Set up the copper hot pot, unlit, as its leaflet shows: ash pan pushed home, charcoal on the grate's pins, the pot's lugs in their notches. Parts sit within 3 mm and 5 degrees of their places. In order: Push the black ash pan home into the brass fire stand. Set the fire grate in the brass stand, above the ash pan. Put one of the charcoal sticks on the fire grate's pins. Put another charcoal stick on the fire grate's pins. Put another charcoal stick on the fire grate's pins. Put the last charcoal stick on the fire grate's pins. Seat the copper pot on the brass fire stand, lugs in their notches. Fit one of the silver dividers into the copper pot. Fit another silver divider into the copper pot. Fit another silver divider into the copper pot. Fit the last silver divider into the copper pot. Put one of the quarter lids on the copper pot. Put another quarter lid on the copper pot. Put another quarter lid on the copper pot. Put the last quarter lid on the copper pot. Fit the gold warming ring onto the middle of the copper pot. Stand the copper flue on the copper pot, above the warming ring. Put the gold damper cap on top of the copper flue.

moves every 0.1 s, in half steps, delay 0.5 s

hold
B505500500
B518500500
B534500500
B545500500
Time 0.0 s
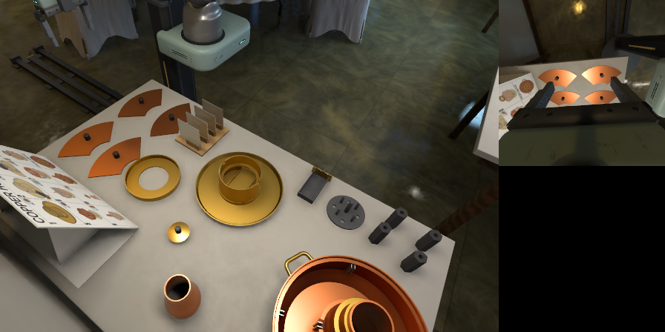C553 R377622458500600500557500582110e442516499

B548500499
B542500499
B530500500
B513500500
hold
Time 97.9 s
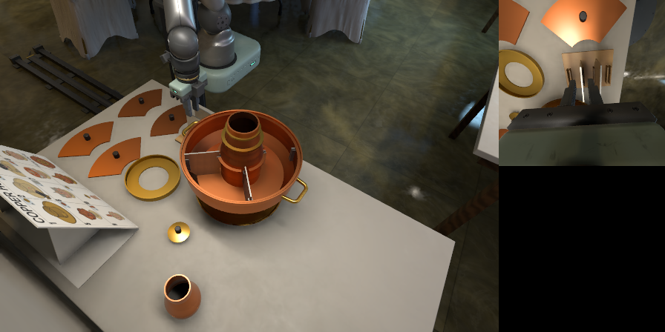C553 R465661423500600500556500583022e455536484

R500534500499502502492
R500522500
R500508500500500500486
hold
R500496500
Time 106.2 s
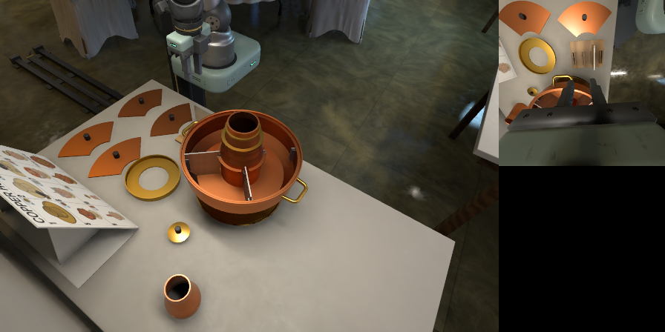C553 R470620417500600500555501584030e451534501

R500492494
R499498498
hold
hold
hold
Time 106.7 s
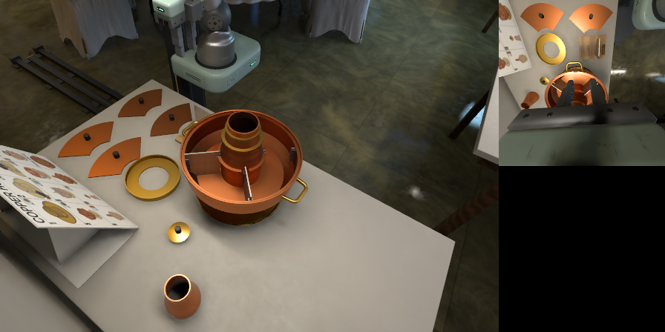C553 R469598407500600500555500584030e453534496

R501502498
R501506498502500499500e504500495
R501508498e509500492
R502512499504500501500e511500491
R503514497504500501500e512498487
R503516497506498502500e515498486
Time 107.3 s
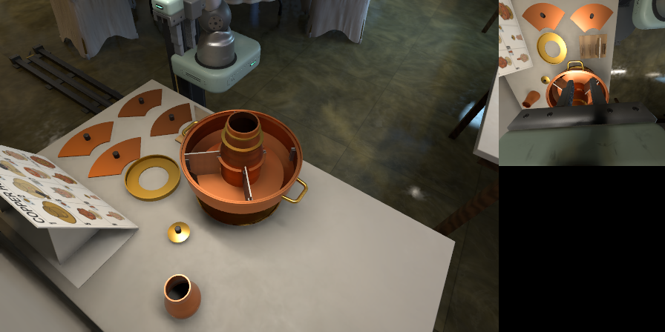C553 R469597406500600500555500584030e453534495

R503518497506498502500e519498485
R505518497506500502500e520498487
R505516497506500502500e524498489
R502514499504500501500e526498489
R502512499504500501500e528496492
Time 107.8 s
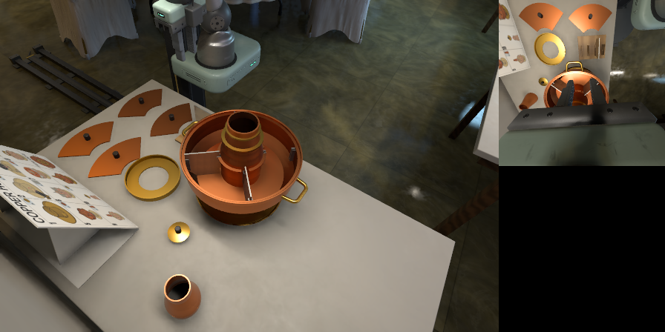C553 R469600406500600503554497584030e455534493

R502508501e529496492
R502506499501500502500e530496497
R500502500e530496498
R500498500e529496502
R499494502498500501500e525498506
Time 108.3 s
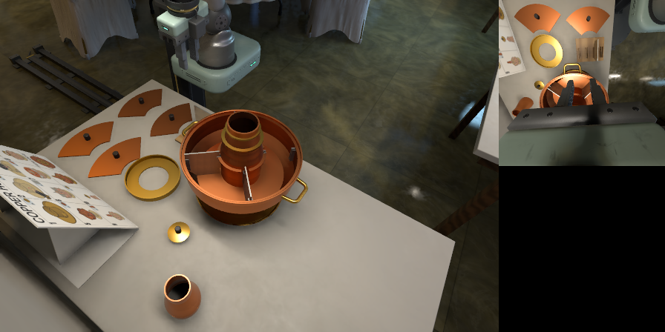C553 R470605405498600509554494584030e461533489

R499490502e524498509
R498488501498500501500e522496511
R498486501496500499500e519496512
R497486503494500498500e514496515
R497484503494500498500e512496516
